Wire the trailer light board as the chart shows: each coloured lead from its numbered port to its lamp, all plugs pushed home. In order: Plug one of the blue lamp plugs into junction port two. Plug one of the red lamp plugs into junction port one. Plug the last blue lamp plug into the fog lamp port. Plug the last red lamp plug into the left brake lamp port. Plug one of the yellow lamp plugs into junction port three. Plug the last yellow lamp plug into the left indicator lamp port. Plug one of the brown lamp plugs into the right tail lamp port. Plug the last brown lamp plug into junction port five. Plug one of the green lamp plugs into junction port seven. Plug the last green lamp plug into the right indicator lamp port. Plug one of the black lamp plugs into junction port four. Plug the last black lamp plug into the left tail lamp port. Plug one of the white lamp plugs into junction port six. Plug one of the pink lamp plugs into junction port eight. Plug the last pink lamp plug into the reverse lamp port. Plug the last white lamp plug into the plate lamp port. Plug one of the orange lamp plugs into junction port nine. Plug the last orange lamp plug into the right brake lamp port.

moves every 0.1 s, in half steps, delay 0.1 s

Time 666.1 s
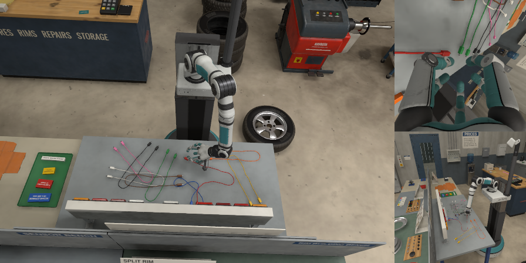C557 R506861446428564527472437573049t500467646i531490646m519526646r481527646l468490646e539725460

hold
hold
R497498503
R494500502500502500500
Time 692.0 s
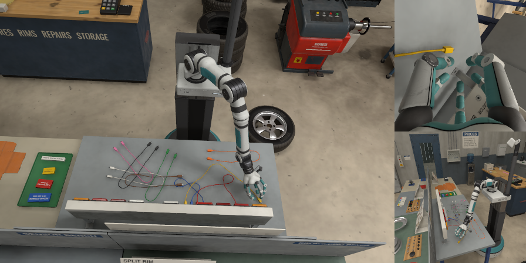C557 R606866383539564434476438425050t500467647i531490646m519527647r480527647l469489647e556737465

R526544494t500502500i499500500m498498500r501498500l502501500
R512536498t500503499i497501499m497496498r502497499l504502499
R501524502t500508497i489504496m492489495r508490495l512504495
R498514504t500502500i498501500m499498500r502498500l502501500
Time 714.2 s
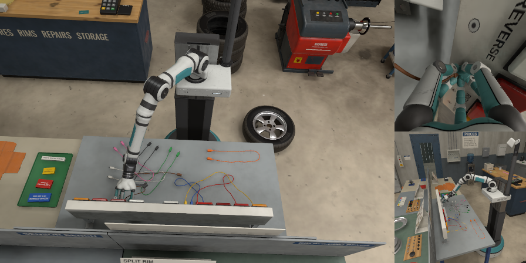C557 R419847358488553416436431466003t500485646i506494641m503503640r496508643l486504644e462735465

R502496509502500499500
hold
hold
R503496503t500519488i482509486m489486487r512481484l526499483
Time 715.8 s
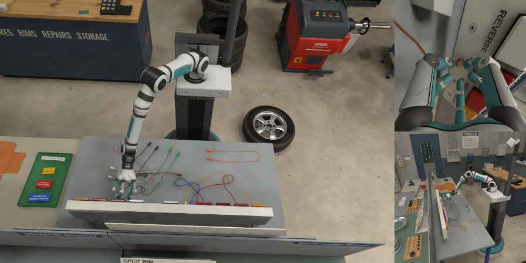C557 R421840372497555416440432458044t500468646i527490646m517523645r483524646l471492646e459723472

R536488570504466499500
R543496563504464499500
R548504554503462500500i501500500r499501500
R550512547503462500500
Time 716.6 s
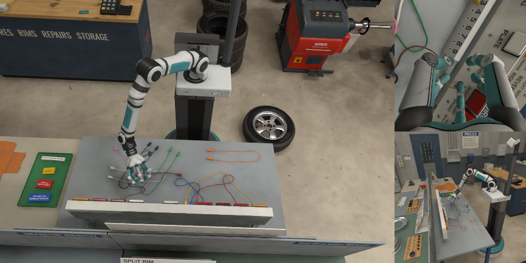C557 R442844394540559430472434430050t500467647i531490646m519526646r481527646l469490647e454720478

R556522531503462500500
R556524531503462503500
R556522529503464503500
R556522529501464502500
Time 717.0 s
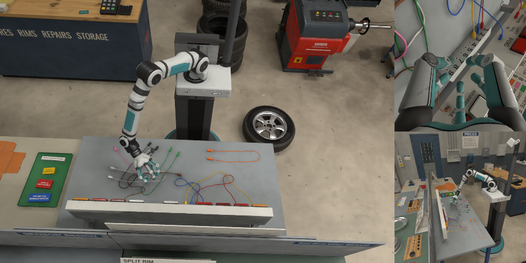C557 R455849401557561445494436424050t500467647i531490646m519526646r481527646l469490647e454724476

R556524529501462502500
R556524529501464502500
R556526529501464502500
R555526527503464503500
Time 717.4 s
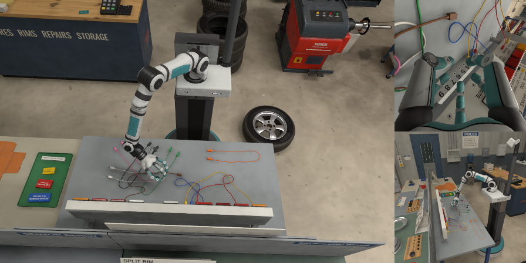C557 R467855408569562463517436425050t500467647i531490646m519526646r481527646l469490647e456728472

R553526526503464503500
R551524523501466502500
R545524519500470503500
R536522514500476503500
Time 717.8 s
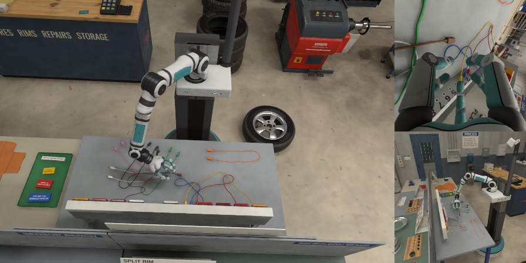C557 R478861413575564482537438431050t500467647i531490646m519526646r481527646l469490647e461733467

R525518508501482502500
R514510504
R504502502500498500500
hold
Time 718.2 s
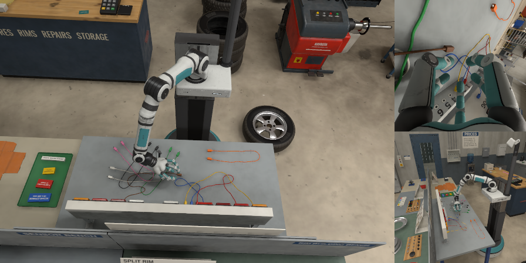C557 R482864414576564489543438434050t500467647i531490646m519526646r481527646l469490647e462736465

hold
R511504509
R524512516500502500500
R534522521500504500500
R532532522
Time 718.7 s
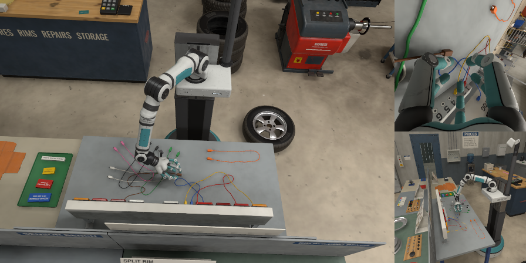C557 R486867417576564488542438433050t500467647i531490646m519526646r481527646l469490647e463736464

R523536517500502500500
R513534510t500502500i499501500m499499500r501499500l502500500
R505524503t500503499i498501499m498498499r501498499l503501499
R501516504t500509497i489504496m493490496r507491496l512503496
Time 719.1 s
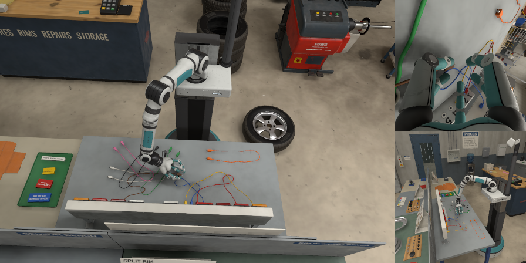C557 R490874419576564487541438433047t500468647i530490646m518525646r481526646l470491646e464741463

R498510501t500503500i498501500m499498500r501498500l502500500
R498508501t500504501i497501501m499498501r502498501l503501501
R497506503t500505501i497501502m498497502r502497502l503501502
R497504503t500509500i492502501m495493501r505493501l508503501
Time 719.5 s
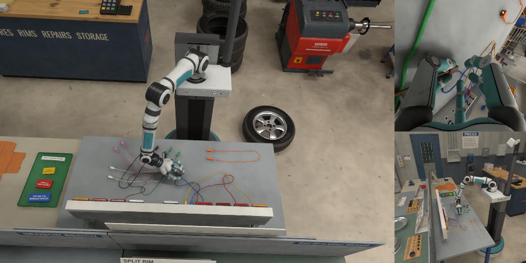C557 R489877419576564487541438433036t500475646i525492646m515521646r484522646l476493646e463743463

Rt500510500i490503500m494491500r506491500l510503500
R500500503t500502499i494502498m498497498r504495498l504500498
Rt500510493i486505491m491488490r508488491l517502489
Rt500519487i477508482m485480481r514480482l529504479
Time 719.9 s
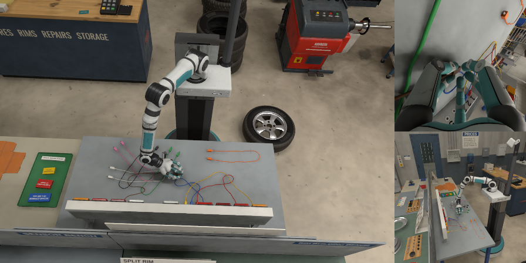C557 R489877419576564487541438433017t500480646i514495644m509512644r491513644l481497645e463744463

R501492502t500523484i474508478m483477478r516478478l532506475
R501484502t500520487i482507484m488484484r512484485l529501479
R503470500t500520487i481509485m488485486r513483485l530500480
R506456500t500515491i488509491m492491492r508488490l523497486
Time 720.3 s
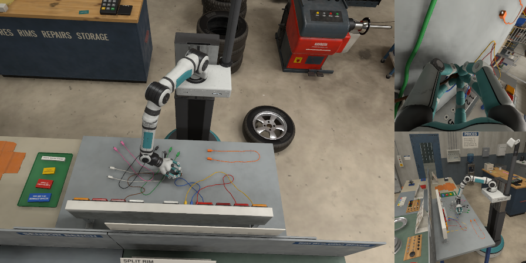C557 R489874419575564487541438433005t500484643i507494639m504504638r495508640l485503642e463741463

R506452500t500513493i491509493m494493495r507490493l520495489
R505458503i490507493
R504476502t500514492i489507493r507489492l521495489
hold
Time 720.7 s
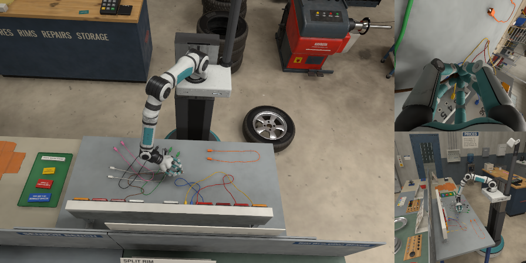C557 R490866419575564487541438433005t500484644i507494640m505504639r495508640l485503643e465733464

Rt500515491m492492493l522495488
hold
R500496503500502500500
R500488500499508498500
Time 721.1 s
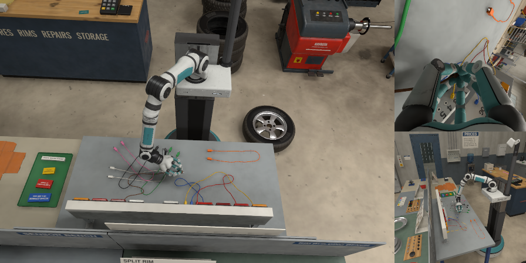C557 R490866419575564487541438433005t500484644i507494640m504504639r495508640l485503643e465733464

R497482497499516498500i489508491r508488491l523495487
R496482493499524498500
R498484488499530498500
R497486484499536498500
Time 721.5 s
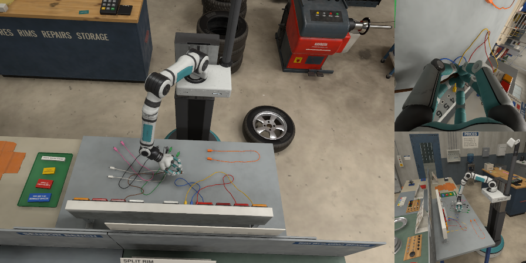C557 R489862416573563474528437427005t500484644i507494640m505504639r495508641l485503643e464729466

R494490481497538497500
R493492480497538497500l524494487
R493494480497536497500
R495496478497536497500
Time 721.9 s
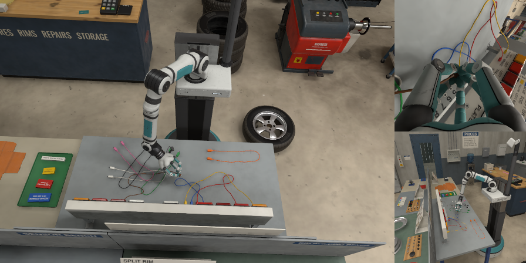C557 R488861411564561453505436423005t500484644i507494640m505504639r495508641l485503643e464726467

R496498477499538498500t500517490i487508490m491490491r509487489l525494485
R496498477499538498500
R496498477496538498500t500519488i484509487m490488488r510484486l529494481
R496498474496538498500t500521485i481510484m488486485r512482483l532495478
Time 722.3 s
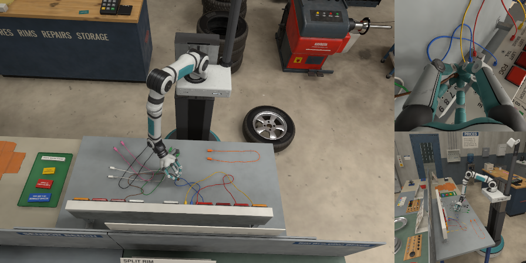C557 R486861405548559436482435426005t500484645i507494640m504504639r495508641l485503643e467724466

R497500471496538498500t500522485i480511483m487485484r513481482l533495477
R495502470497538500500t500523485m487485484
R495502470497538500500
R497502469496538498500
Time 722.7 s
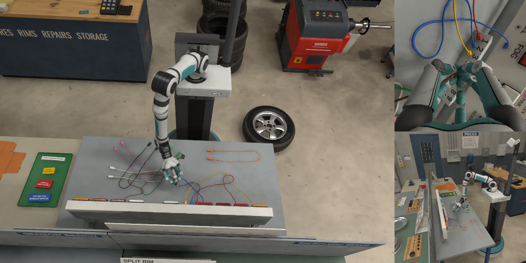C557 R484861397529558423461434436004t500484645i507493640m504503639r495508641l485503643e474725462

R497504469496538498500
R496506464496538501500
R498508460496538501500
R498508457497534500500l533493477
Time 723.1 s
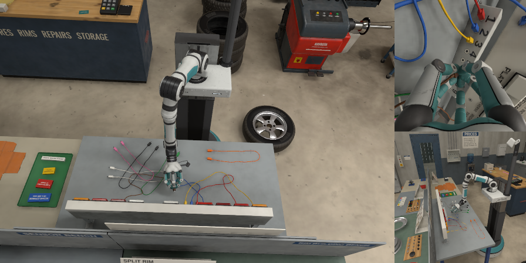C557 R483863389506555417444433451004t500484645i507493640m504503639r495508641l485503643e484728457

R498508457497530500500
R499510462497524500500
R500508466498518501500
R500504479498510501500
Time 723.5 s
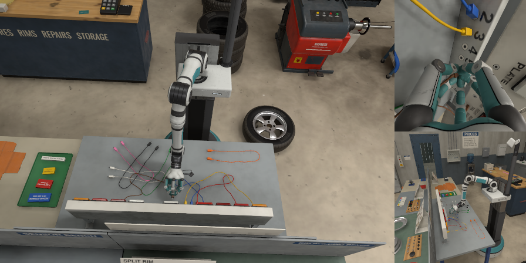C557 R482865380490554416437432463004t500484645i507493640m504503639r495508641l485503643e492732454

hold
Rt500518489i485509489m491490491r509486489l527491484
Rt500516491i488508492m493492493r508488491l523498487
Ri488508491
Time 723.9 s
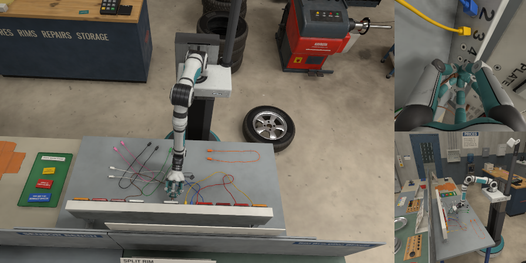C557 R482866379489554416436432465004t500484645i507493640m504503639r495508641l485503644e493733454

Rm492492492l523498486
R498498501
Rt500517490i487509491m491491492r508486490l524498486
R497498503
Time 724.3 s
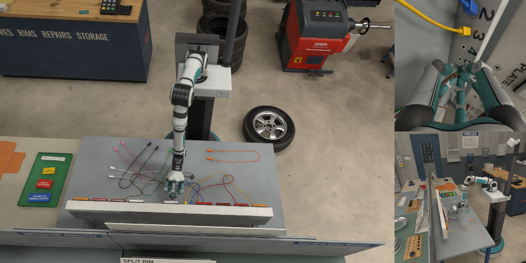C557 R482866379489554416436432465005t500484645i507493641m504504640r495509641l485503644e493733454

hold
R498498501
Ri486509490m491490491r509486489l525498485
hold
hold
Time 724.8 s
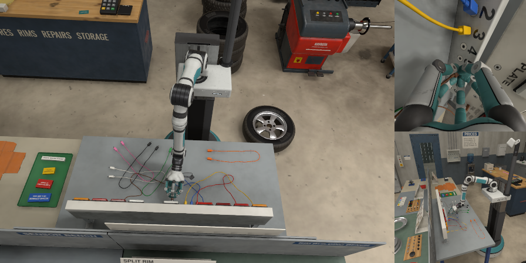C557 R482866379489554416436432465005t500484645i507494641m504504640r495509642l485504644e493733454

R503508500496498501500
R506518500490494501500
R507520496
R505514490
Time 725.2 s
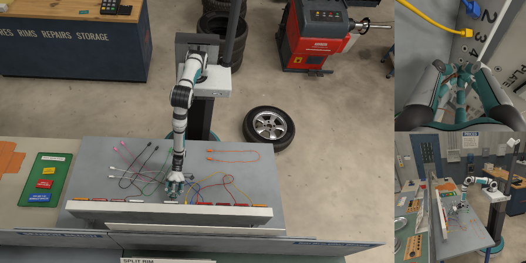C557 R483868378491550414437430466005t500484645i507494641m504504640r495509642l485504644e492738453

R504510489
R502506490
R502502493
R499498493
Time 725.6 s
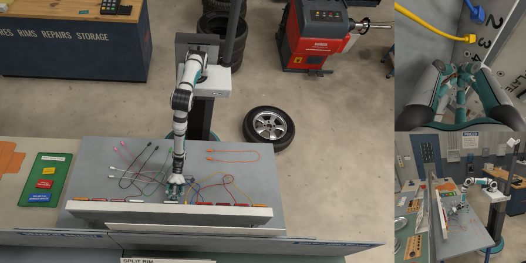C557 R484871376491550414437430466005t500484645i507494641m504504640r495509642l485504644e493740452

R499498493
R499500496
hold
Rt500520488i483510486m489487488r511483486l528499482
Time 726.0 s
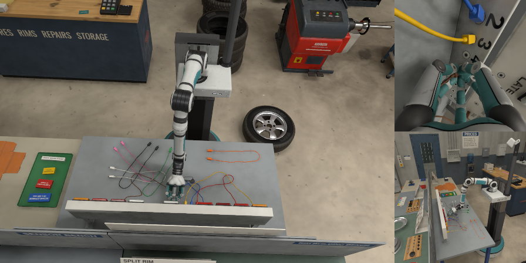C557 R483871374491550414437430466005t500484645i507494641m504504640r496509642l485504644e493741452

Rt500522485i480511483m487485484r512480483l531499478
Rt500525483i478512480m486482482r514478480l533500475
hold
R500498497m486483482
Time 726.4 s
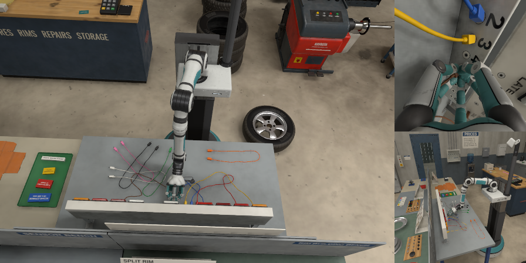C557 R483871374491550414437430466004t500485645i507493641m504503640r496509642l486504644e493741452

R500498494l533499475
R501498492
R501498489
R500498484
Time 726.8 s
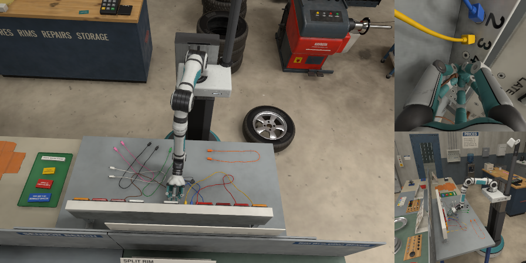C557 R483871374491550414437430466004t500485645i506493641m504503640r497509642l487505644e493741452

R500500482
R500500479
R499498477
hold
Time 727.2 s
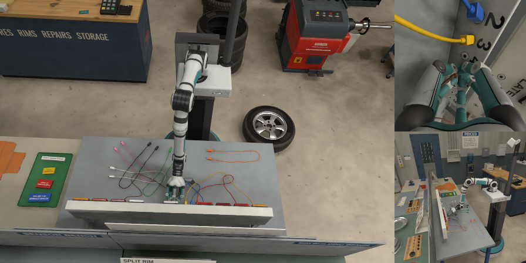C557 R484871372491550414437430466004t500485645i506493641m504502640r497509642l487505643e494741452

Ri478512480
R499498493
R500498500
R500496506
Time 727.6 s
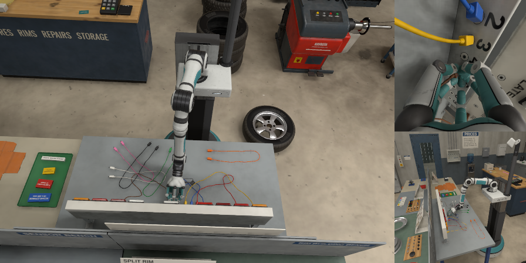C557 R484871372491550414437430466004t500485645i506493641m504502640r497510642l487505643e494741452

R498496510r513477479l532498476
Rt500522485i480511483m488486485r511479483l529498479
R499498508t500519488i485510487m490489489r508483487l524497484
Rt500521486i482511485m488487486r510480484l527497481
Rt500524484i479512481m487485483r512478481l530498477
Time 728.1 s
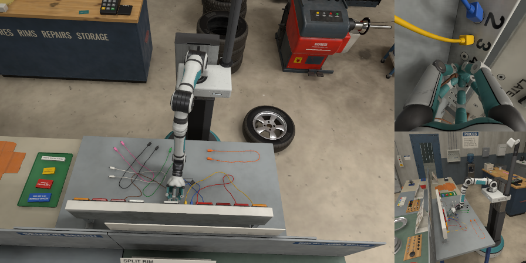C557 R483871372491550414437430466004t500485646i506493641m504502640r497510642l487505643e493741452

Rt500524483i478511480m486484482r513477480l531500476
R500496503500500500500t500516489i486508488m492491490r507485488l522498484
R500496500t500500497i505502500m503508502r496501500l503494497
R500494500t500488501i519497505m512520507r487512505l487489503
R500492503t500487501i520497505m512520507r487513505l484488503
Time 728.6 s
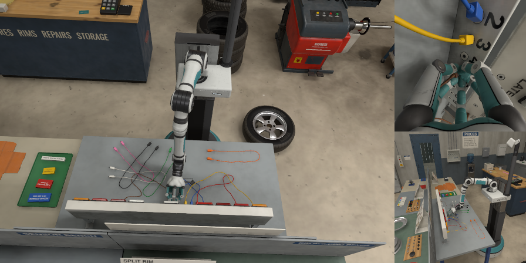C557 R483871372491550414437430466009t500482645i509493641m505505640r495512642l486504643e493741452

R499492508t500488502i516498505m510515505l484487504
R499490508t500498501i505500502m504506503r497503502l491491503
R500490513t500499500i503500501m505507502r498502500l493491501
R500490518t500497500i505499500m507509502r496504500l496497500
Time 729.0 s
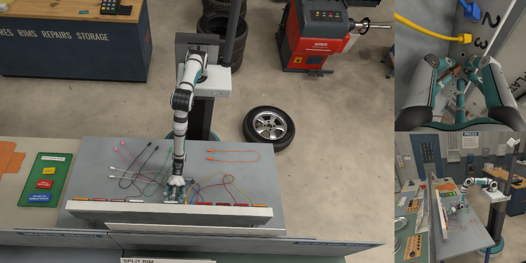C557 R484869373491550414438430466038t500471647i526491647m515521646r484522647l470490647e493739452

R499488530500494500500m505507501l499500500
R500486537500486500500t500497500m502503500l501502500
R502484546500480500500m500500499r499502500
R504484551503474500500m499499499
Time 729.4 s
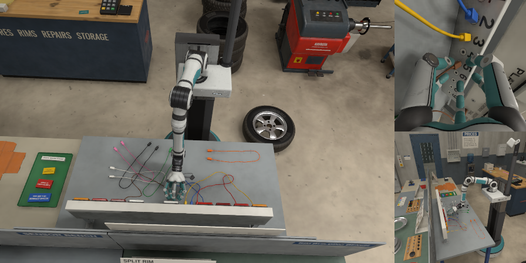C557 R484867380497550413440430461050t500467647i531490647m520528647r481526647l468489647e489735454

R511484553503468500500
R517488554503464500500
R522490550503462500500
R525490547502460499500
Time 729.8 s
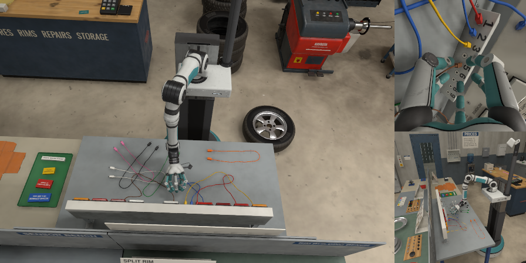C557 R488864392518552416452430447050t500467647i531490647m519527646r481527647l469490647e480730458

R527492540502460499500
R530494538503462500500
R531494537503462500500
R533494535501460502500
